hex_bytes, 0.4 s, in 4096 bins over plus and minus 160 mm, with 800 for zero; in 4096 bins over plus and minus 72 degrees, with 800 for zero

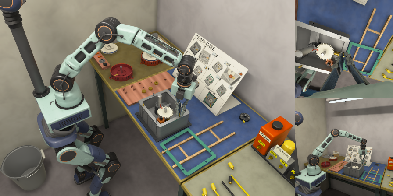R 161 922 854, 0 100 -1, 90 0 -43, 6. Base. Camera 1061, 0 70 72, 100 0 0

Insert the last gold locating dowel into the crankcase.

80E7F3818800800800FFF800800800
